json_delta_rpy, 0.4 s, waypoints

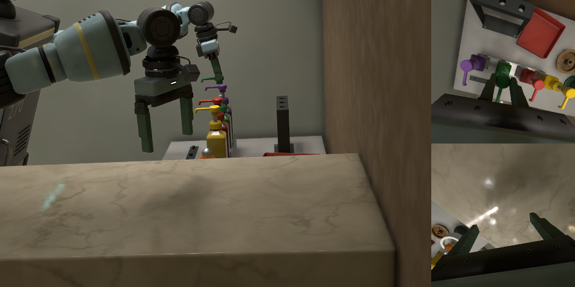R 552 -420 357, 0 1 -100, -50 -86 0, 110. L 569 496 290, 20 2 -98, 5 -100 -1, 29. Base. Camera 769 -1621 705, -10 95 -29, 99 9 -7

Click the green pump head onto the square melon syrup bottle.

{"right": {"position": {"x": 0.0, "y": -0.1, "z": 0.0}}, "left": {"position": {"x": 1.3, "y": -5.3, "z": -27.4}, "rotation": {"roll": -0.2, "pitch": -0.1, "yaw": -0.2}, "grip": 0.18}, "base": {"forward": 0.1, "left": 0.0, "turn_left": 0.0}}
